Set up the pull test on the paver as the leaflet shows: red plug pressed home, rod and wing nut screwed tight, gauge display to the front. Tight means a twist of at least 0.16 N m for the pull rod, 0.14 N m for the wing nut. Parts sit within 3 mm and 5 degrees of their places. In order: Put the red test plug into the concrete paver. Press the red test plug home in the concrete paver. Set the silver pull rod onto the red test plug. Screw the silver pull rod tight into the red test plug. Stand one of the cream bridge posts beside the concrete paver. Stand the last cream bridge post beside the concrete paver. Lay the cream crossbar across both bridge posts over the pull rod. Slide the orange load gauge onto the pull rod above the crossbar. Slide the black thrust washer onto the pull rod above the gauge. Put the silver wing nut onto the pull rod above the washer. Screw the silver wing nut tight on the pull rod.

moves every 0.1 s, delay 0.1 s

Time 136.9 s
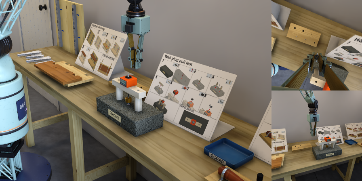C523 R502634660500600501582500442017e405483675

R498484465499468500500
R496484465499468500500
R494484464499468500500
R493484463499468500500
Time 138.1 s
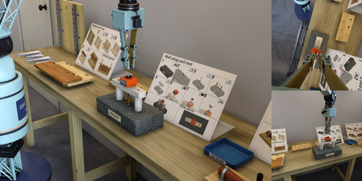C523 R494620617500600501566499575017e396481656

R499512498499491500500
hold
hold
hold
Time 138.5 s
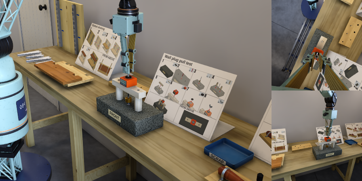C523 R493624615500600500557500582017e398482654

R500504500
R501507500
R501509500
R500508500
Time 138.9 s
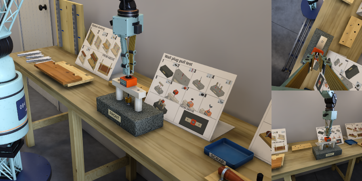C523 R493626615500600500558500582017e398483654

hold
hold
hold
R500502500500517500500
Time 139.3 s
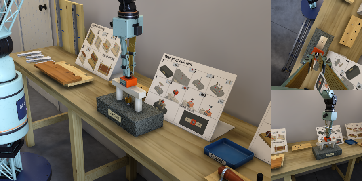C523 R493627615500600500558500582017e399483654

R500502500500534500500
R500502500500541500500
R500502500500541500500
R500502501500541500500
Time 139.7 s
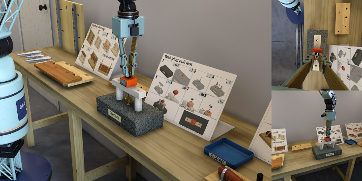C523 R493627615500600500589500546017e399483654

R500502501500542500500
R500502500500542500500
R500502500500541500500
R500502500500541500500
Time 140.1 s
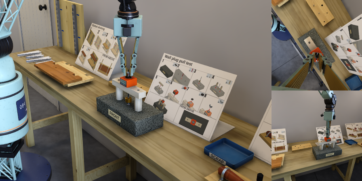C523 R493627615500600500599500486017e399483654

R500502500500541500500
R500502500500542500500
R500502500500542500500
R500502500500541500500
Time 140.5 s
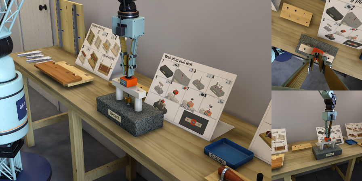C523 R493627615500600500572500431017e399483654

R500502500500541500500
R500502500500541500500
R500502500500541500500
R500502500500541500500
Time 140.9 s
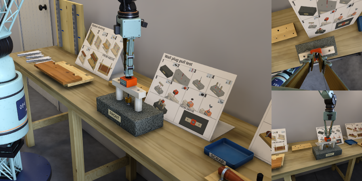C523 R493627615500600500520500402017e399483654

R500502500500542500500
R500502500500542500500
R500502500500541500500
R500502500500541500500
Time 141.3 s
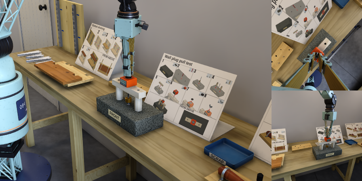C523 R493627615500600500459500409017e399483654

R500502500500541500500
R500502500500542500500
R500502500500542500500
R500502500500541500500
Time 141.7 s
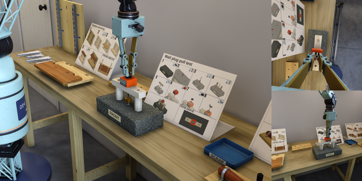C523 R493627615500600500413500450017e399483654

R500502500500541500500
R500502500500541500500
R500502500500541500500
R500502500500542500500
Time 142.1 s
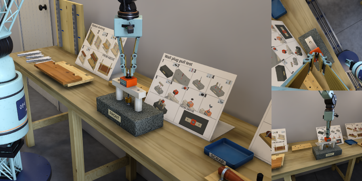C523 R493627615500600500400500509017e399483654

R500502500500542500500
R500502500500541500500
R500502500500541500500
R500502500500542500500
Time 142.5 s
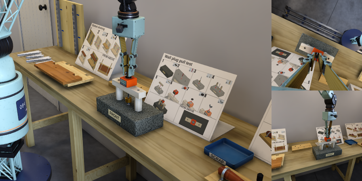C523 R493627615500600500424500565017e399483654

R500502500500542500500
R500502500500541500500
R500502500500541500500
R500502500500541500500
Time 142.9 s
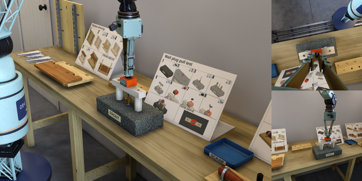C523 R493628615500600500476500597017e399483654

R500502500500539500500
R500502500500524500500
R500502500500509500500
hold
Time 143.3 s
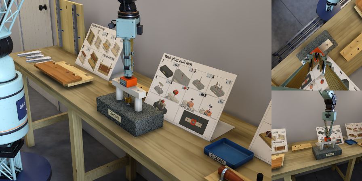C523 R493628615500600500520500598017e399483653

hold
R500502500500500500536
hold
hold
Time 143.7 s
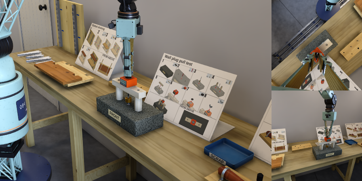C523 R494628615500600501521500598023e399483653

hold
hold
hold
R500500500500497500500
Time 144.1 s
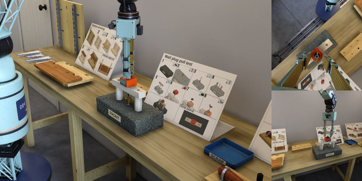C523 R494628615500600500521500598053e399483653

R500500500500483500500
R500500500500468500500
R500500500500460500500
R500500500500459500500
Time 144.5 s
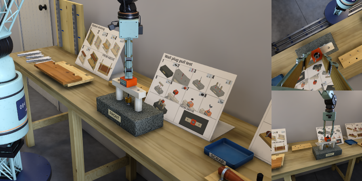C523 R493628615500600500480500598053e399483653

R500500500500459499500
R500500500500459499500
R499500500500459500500
R500500500499460500500
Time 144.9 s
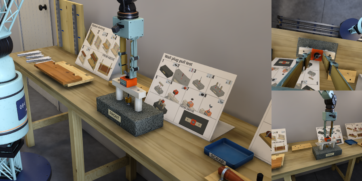C523 R493628615501600500432500574053e399483653

R500500500500460500500
R500500501500459500500
R500501500500459500500
R500500500500460500500
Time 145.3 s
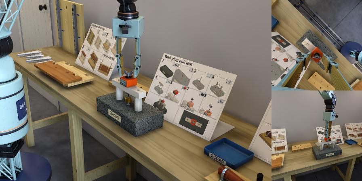C523 R493628616500600500401500513053e399483654

R500500500500460500500
R500500500500460500500
R500500500500460500500
R500500500500459500500
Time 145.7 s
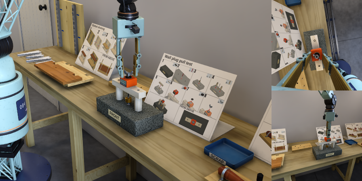C523 R493628615500600500412500453053e399483653

R500500500499459500500
R500500500499460500500
R500500500500460500500
R500500500500460500500
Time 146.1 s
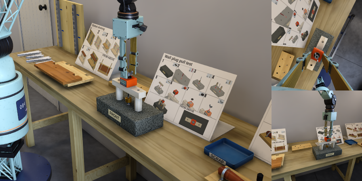C523 R494628616500600500448500414053e399483654

R500500500500459500500
R500500500500459500500
R500500500500460500500
R500500500500460500500
